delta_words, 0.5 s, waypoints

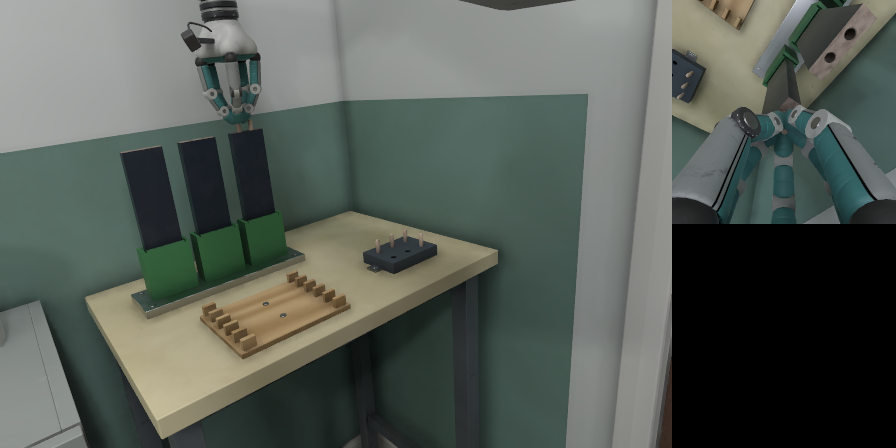R -178 52 816, 0 100 0, -33 0 94, 2, tips 0 -8 146, 8 -3 147, 5 7 146, -6 8 146, -8 -2 147. Base. Camera 337, -3 31 95, 99 10 0

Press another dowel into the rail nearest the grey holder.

R right 2 down 32 near 4 tipaway 0 open 51t500537465i455514443m473462445r527463447l546515441 B500500500
